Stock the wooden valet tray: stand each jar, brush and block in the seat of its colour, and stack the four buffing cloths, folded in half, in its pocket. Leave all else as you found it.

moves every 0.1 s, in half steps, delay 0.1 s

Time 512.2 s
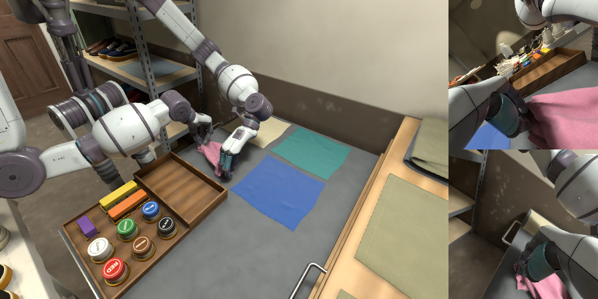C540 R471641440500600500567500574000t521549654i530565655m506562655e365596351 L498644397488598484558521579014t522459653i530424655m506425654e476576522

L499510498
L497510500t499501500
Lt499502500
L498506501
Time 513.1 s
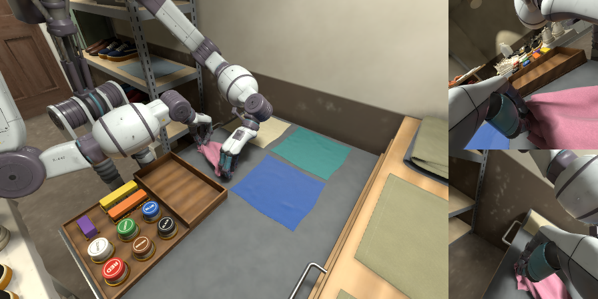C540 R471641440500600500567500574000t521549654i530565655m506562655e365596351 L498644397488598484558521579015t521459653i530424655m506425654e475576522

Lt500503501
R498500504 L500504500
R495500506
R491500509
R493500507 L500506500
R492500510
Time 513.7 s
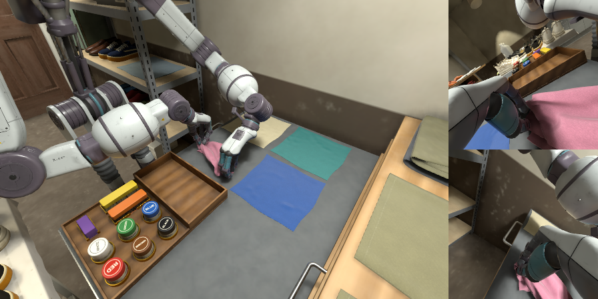C540 R470641441500600500567500574000t521549654i530565655m506562655e364596352 L498644397488598483558521579015t521459653i530424655m506425654e475576522

R492500510
R491500509
R493500507
R493500507
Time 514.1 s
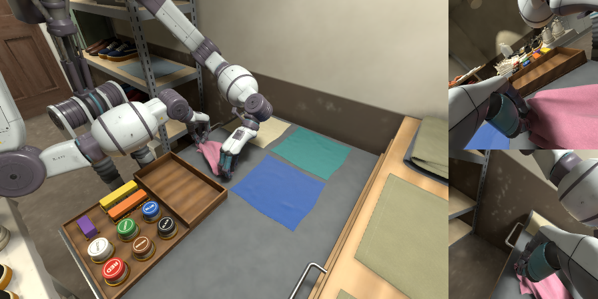C540 R468641443500600500567500574000t521549654i530565655m506562655e363597353 L498644397488598483558521579015t521459653i530424655m506425654e475576522

R494500509
R494500509 Lt500504501
R494500509
R491500509
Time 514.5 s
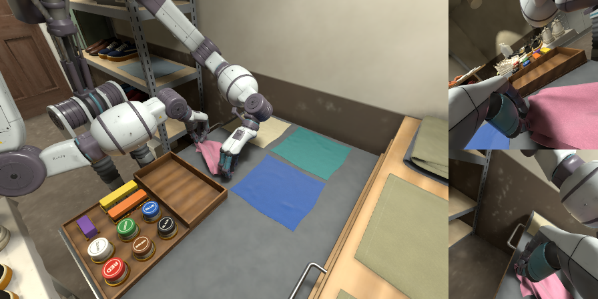C540 R467641444500600500567500574000t521549654i530565655m506562655e362597354 L498644397488598483558521579015t521459653i530424655m506425654e475576522

R491500509
R491500509
R494502509
R492502510
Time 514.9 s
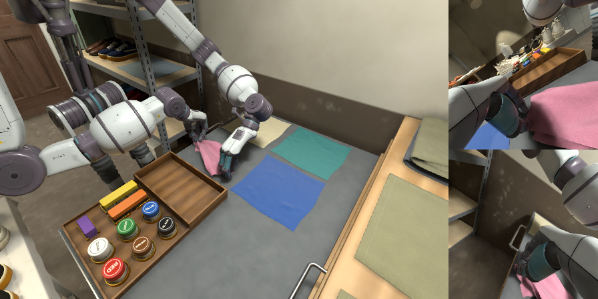C540 R465641446500600500567500574000t521548654i530565655m506562655e361598355 L498644397488598483558521579015t521459653i530424655m506425654e475576522

R492500510
R491500509
R493500507
R493500507
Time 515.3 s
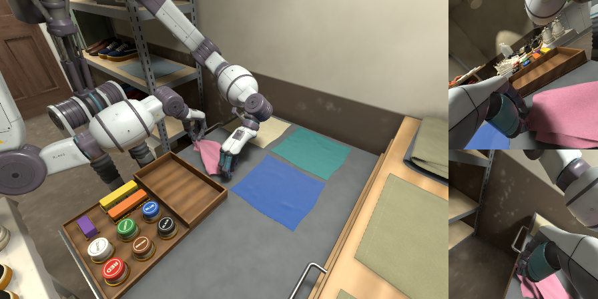C540 R464641448500600500567500574000t521548654i530565655m506562655e360598356 L498644397488598483558521579015t521459653i530424655m506425654e475576522

R494500509
hold
hold
Lt499504501
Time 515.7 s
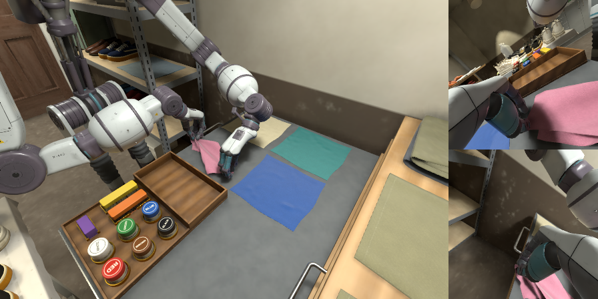C540 R462641450500600500567500574000t521548654i530565655m506562655e360599357 L498644397488598483558521579015t522459653i530424655m506425654e475576522

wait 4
L501500502500504500500t499507500i500498500m500498500
L500494500500508500500t499511500i500495500m500494500
L502482499500516500500t500515500i500492500m500491500
R502498499 L500474500500522500500t500514499i500492500m500491500
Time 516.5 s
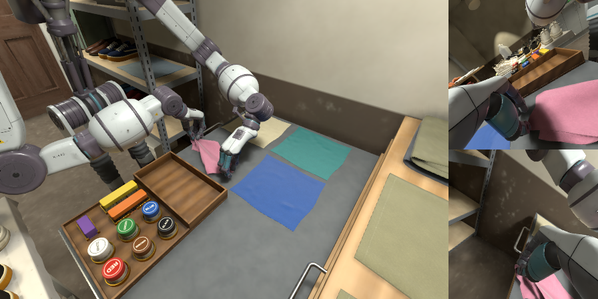C540 R462641450500600500567500574000t521548654i530565655m506562655e360599357 L498643398487598484561521577026t521467653i530421655m506421654e476576522

L498474501502530499500t501503500i500494500
R500500497 L492484503502536499500t501497500
R500502497 L491492504503538498500
R502502496 L492496506505538497500
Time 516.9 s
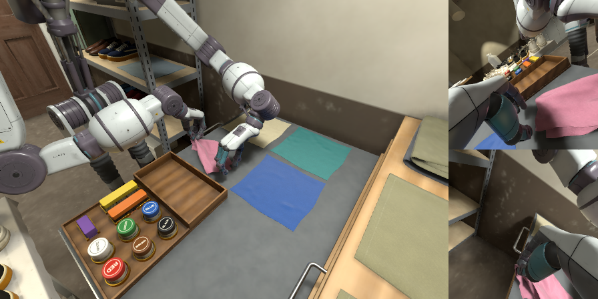C540 R463641449500600500567500574000t521549654i530565655m506562655e360599357 L497639398485598487576520562039t521473653i530414655m506414654e481574517

R505500497 L493496507504538495500
R504500495 L490496507504538495500t500499500
R504500495 L490496507504538495500
R502502496 L490496507504538495500
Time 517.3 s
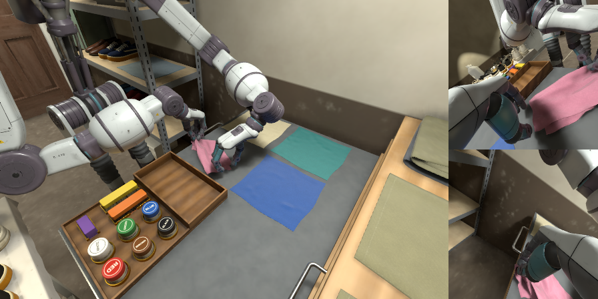C540 R463641448500600500567500574000t521549654i530565655m506562655e360598356 L496638400486599493590516541037t522471653i530414655m506413654e485571511

R502500496 L491498509504538495500
R503500498 L490500507504538495500
R503500498 L492502503503538493500
L496506501503538493500
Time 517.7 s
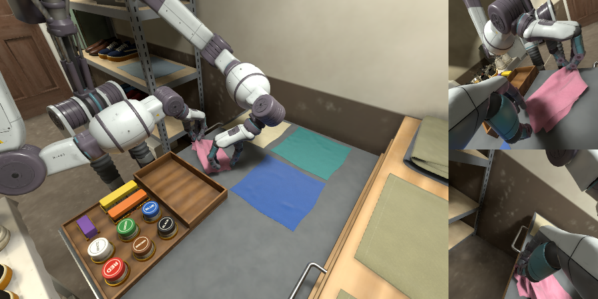C540 R464641448500600500567500574000t521549654i530565655m506562655e360598356 L494638402488599497598512516037t522470653i530414655m506413654e489569505

R500502497 L496508501503534493500
L496506501501528494500
L496504501499522496500
L498504501500514497500
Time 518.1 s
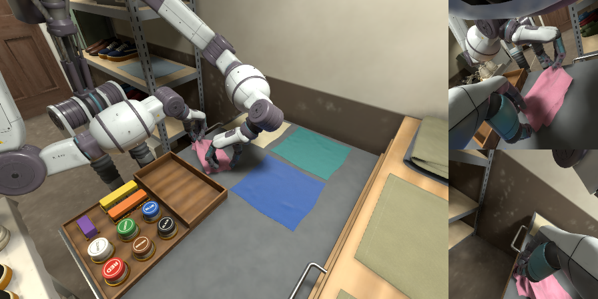C540 R464641447500600500567500574000t521549654i530565655m506562655e361598355 L494639402492600499600508494037t522470653i530414655m506413654e491568499

R500500500
hold
hold
hold
L498502501
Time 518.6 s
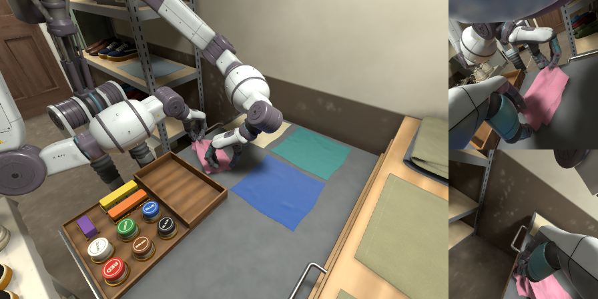C540 R464641447500600500567500574000t521549654i530565655m506562655e361598355 L494640402493600500599507489037t522470653i530414655m506413654e492568497

L495504503
L493506507500500497500
L491508511501498494500
L490512514500498493500
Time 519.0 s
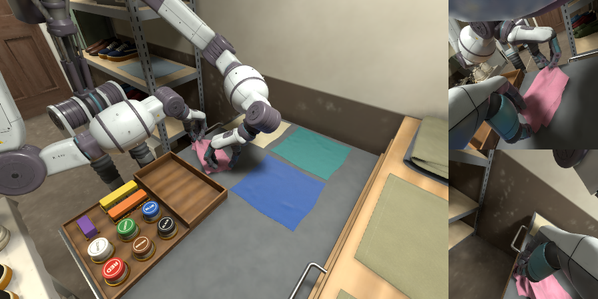C540 R464641447500600500567500574000t521549654i530565655m506562655e361598355 L493640403495600500599505490037t522470653i530414655m506413654e491568498

L488518514498498494500
L490518510
L495518506
L500512503502500499500
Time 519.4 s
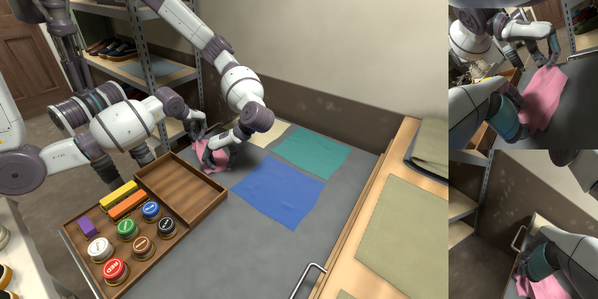C540 R464641447500600500567500574000t521549654i530565655m506562655e361598355 L491644405498600499600502491037t522470653i530414655m506413654e490569502

L500510500
hold
hold
hold
hold
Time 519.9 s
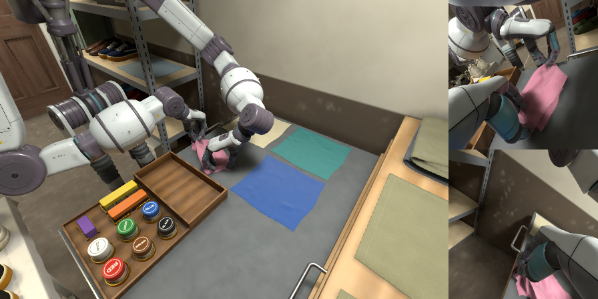C540 R464641447500600500567500574000t521549654i530565655m506562655e361598355 L491645405498600500600502491036t522470653i530414655m506414654e489569501

L500502500
L500506500
Lm500500501
L500506503
hold
L501504502t499500500
hold
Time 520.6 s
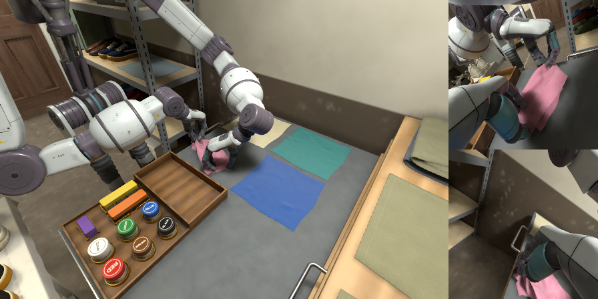C540 R464641447500600500567500574000t521549654i530565655m506562655e361598355 L491645405498600500600502491036t522470653i530414654m506414655e489569502

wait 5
R505500497 L503504500t500496500i500503500m500504500
R509500491 L506506501t500495500i500504500m500505500
R511500488 L508506501t500495500i500505500m500505500
R511500488 L510506500t500495500i500505500m500505500
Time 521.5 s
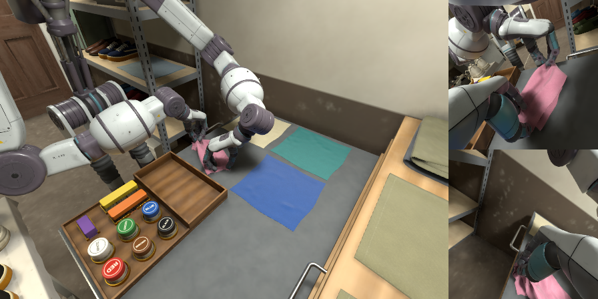C540 R465641446500600500567500574000t521549654i530565655m506562655e361598355 L491645406498600500600502491031t521467653i530415655m506418655e489569501

R509500489 L510506500t500496500i500501500m500505500
R512500489 L510506500t500496500m500505500
R512502489 L510506500t500496500m500506500
R512500489 L510506500t500496500m500505500
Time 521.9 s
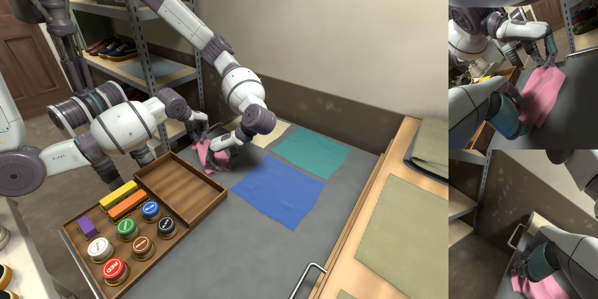C540 R467641444500600500567500574000t521549654i530565655m506562655e362597354 L493645405498600500600502491024t521462653i530412655m506424655e490569501

R511500488 L512506499t500496500m500506500
R511500488 L509506499t500496500m500506500
R511500488 L509506499t500496500m500506500
R510500490 L509506499t500496500m500506500
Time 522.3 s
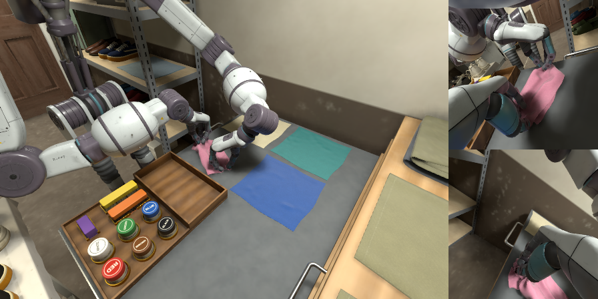C540 R469641442500600500567500574000t521549654i530565655m506562655e364597352 L494645405498600500600502491016t521458653i530412656m506431655e490569500

R509500491 Lt500496500m500506499
R505502494 L506506498t500496500m500506499
L504506499t500496500
Lt500496500
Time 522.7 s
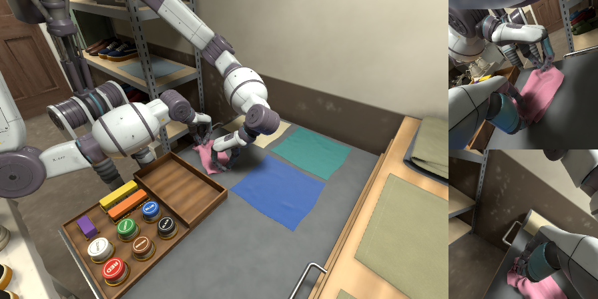C540 R470641440500600500567500574000t521549654i530565655m506562655e365596351 L495645405498600500600503491008t522453653i530411656m505438654e490569500

Lt500496500
Lt500495500
Lt499494500
Lt500495498i500507498m501502499
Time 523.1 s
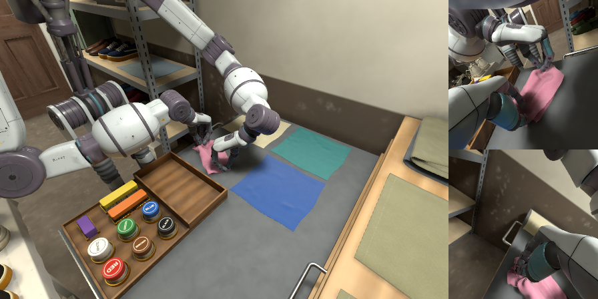C540 R470641440500600500567500574000t521549654i530565655m506562655e364596351 L495645405498600500600502491004t522449654i530411656m505439654e490568500

Lt501488495i500512497m501505498
Lt501482493i500515497m501507497
Lt501483493
Lt500489495i500508498
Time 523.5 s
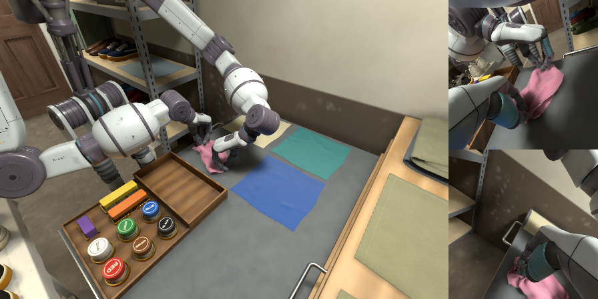C540 R471641440500600500567500574000t521549654i530565655m506562655e364596351 L495645405498600500600502491000t523439650i530422653m506442653e490569500

Lm500504498
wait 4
L500502500
R502498499 L500498500
R502496499 L502492499500498500500
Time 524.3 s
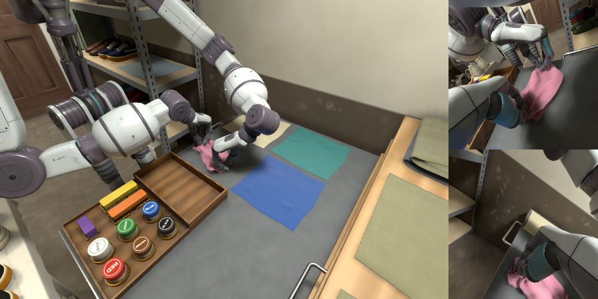C540 R471641440500600500567500574000t521549654i530565655m506562655e364596351 L496645405498600500600502491000t523436649i530422653m506444652e490568500

R502492499 L504482499499496498500
R499490498 L506472498499494498500
R499484498 L507462500499492498500
R499480498 L507458500500490500500
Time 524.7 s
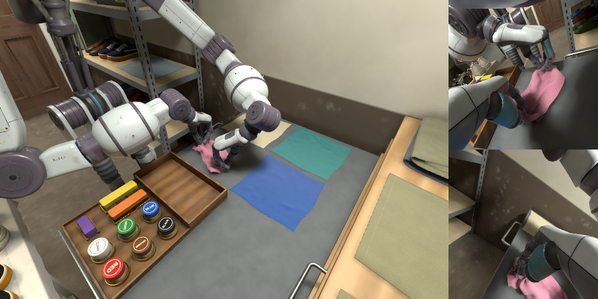C540 R471640440500600500567500574000t521549654i530565655m506562655e365596351 L496642405499600500600501493000t523436649i530422653m506444652e491568501

R500474497 L510454500500488500500t500494498
R499474496 L511456502500486500500
R498472494 L512454504500482500500
R498472494 L512456506500480500500m500498499
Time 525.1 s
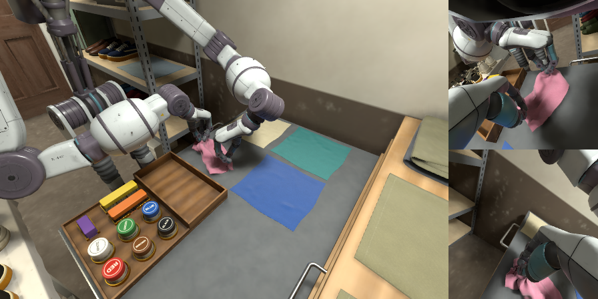C540 R471635439500600500567500574000t521549654i530565655m506562655e366595350 L498633405500600500600500501000t523436649i530422653m506444652e492565504

R498470494 L513456508500478500500
R498472494501500502500 L513456508500478500500
R498472494 L512456511500478500500t500501500i499503499m500497501
R498472494 L512456511498478501500t499509502i500498500m500495502
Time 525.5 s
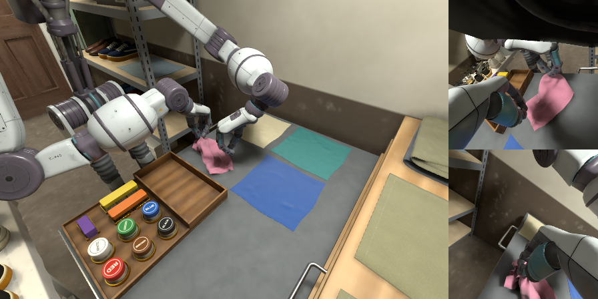C540 R470629438500600500567500574000t521549654i530565655m506562655e366595348 L501624406501600500599499516000t523435649i530422653m506442652e493563510

R497472492 L512456511498476501500t498511503i500497501
R497472492 L514456510501476502500t498510503i500497501
R497472492 L513456508500478500500
R497474492 L513456508498478501500
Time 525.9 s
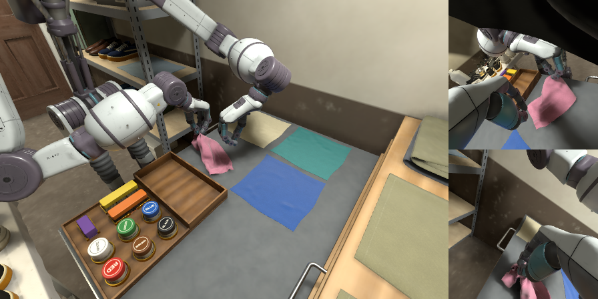C540 R470623437500600500567500574000t521549654i530565655m506562655e367594347 L503615408501600500595499532000t523441650i530419654m506439653e493561516

R497472492 L510456510498478501500t498507502i500502500m500497502
R498472494 L509454509497480500500t498507502i500504500
R498472494 L507454510497482500500i500504500
R498472494 L506454508497482500500i500504500e503480529
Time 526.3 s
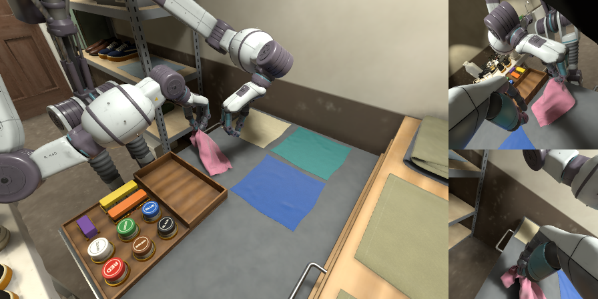C540 R469618435500600500567500574000t521549654i530565655m506562655e369593345 L505606410501600499589499545000t522447652i530420654m506437654e494558522

R498470494 L506454508497482500500i500504500
R498470494 L505454507496482498500i500504500
R498472494 L505456507496482498500t500502500i500505500
R498474494 L503454508497482500500i500505500
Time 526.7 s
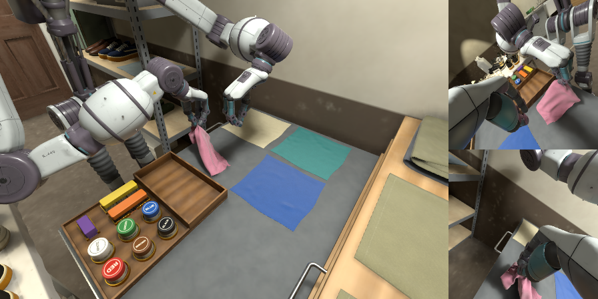C540 R469612434500600500567500574000t521549654i530565655m506562655e370592344 L506597412502600498583499556000t521449653i530425655m506436655e494555528

R497476495 L506452508497482500500i500505500
R497478495 L506456508497482500500t500501500i500505500
R498480497 L505460507496484498500t500501501i500505500
R500486497 L502466506496488498500t500501500
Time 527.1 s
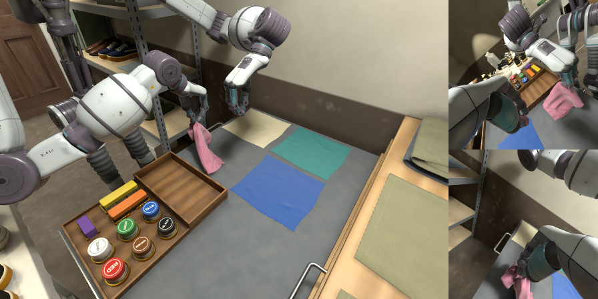C540 R468607433500600500567500574000t521549654i530565655m506562655e371591342 L507588413504600496575500566000t521451653i530431655m506436655e494551533

R500490497 L501474504499492498500t501493498i500504498m500502499
L501484502500494500500t502486495i499508496m500504497
Lt502481493i499510495m500506496
Lt501490497i500506498m500502499
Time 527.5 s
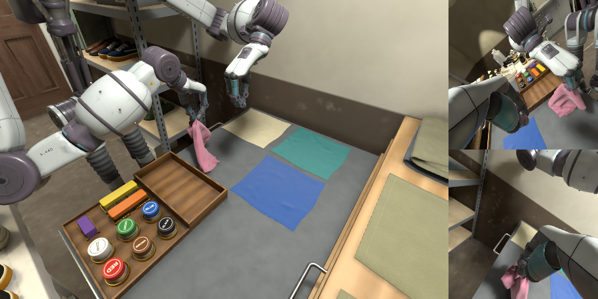C540 R468605432500600500567500574000t521549654i530565655m506562655e372590342 L508582414505600495570499571000t521448652i530434654m506438654e494549536

R500498500 L500500500t501498500i500501500m500499501
Lt500501500i500499500
hold
Li500501500
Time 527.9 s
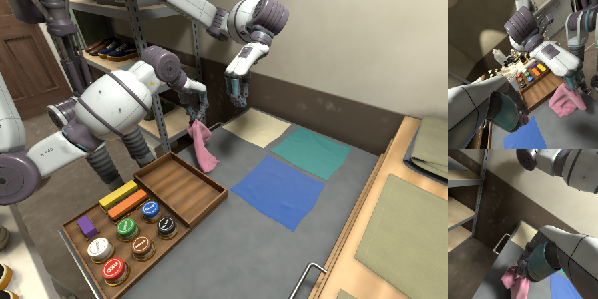C540 R468605432500600500567500574000t521549654i530565655m506562655e373590342 L508582414505600495570500572000t521448652i530433654m506437654e494549536

hold
hold
R498502501 L500504500t501500500i500500499m500498500
L497508500t501506501i500495500m500492501
R495504503499500498500e493506507 L493518500498502501500t500512501i500488501m500485502
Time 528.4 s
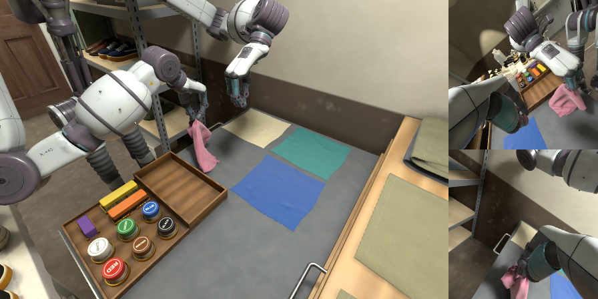C540 R468605432500600500567500574000t521549654i530565655m506562655e372590342 L508582414505600495570500572000t521449652i530433654m506436654e494549536

R493506507 L488528501498504504500t500513501i500489501m500487501
R486510512499500498500 L484540501499504506500m500491500
R486510515498500497500 L480548502499504506500
R481514515 L478554500499504506500
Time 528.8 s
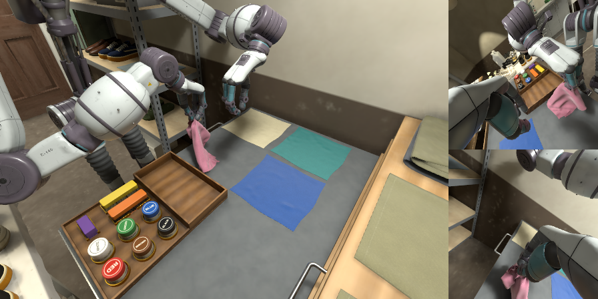C540 R466606434501600500567500574000t521549654i530565655m506562655e371591343 L505588414502600494571502570021t521462653i530421655m506422655e492552536

R478518520496500498500 L478554500499506506500
R478520520496500498500 L480552502499506506500
R478520520498500497500 L480552502499506506500
R477522519498500497500 L480554502499504506500
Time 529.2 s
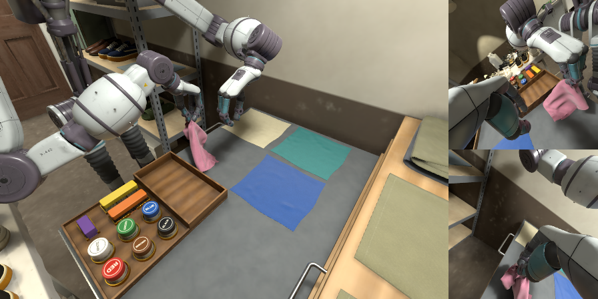C540 R462610438503600497567500574000t521549654i530565655m506562655e368593345 L501599414498600494574506567022t521463653i530421655m506421655e489556536

R477522519497500495500 L478554500499504506500
R479522519 L477552502499506506500
R479524519498500497500 L476552500499506506500
R483526517498500497500 L474552501498504504500
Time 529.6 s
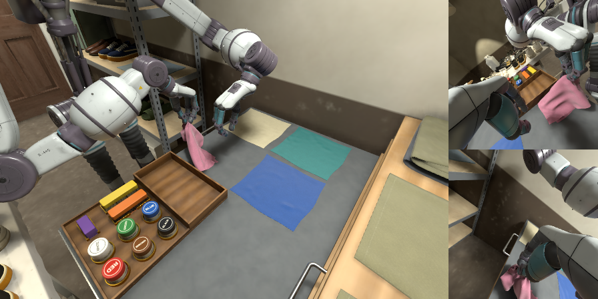C540 R458614441505600496567500574000t521549654i530565655m506562655e363595347 L496610414493600493576509564022t521463653i530421655m506421655e485560536

R483526517498500497500 L472550502498504504500
R481528515498500497500 L469548505498504504500
R483528514496500498500 L468546500496504505500
R483530514496500498500 L467548501496504505500
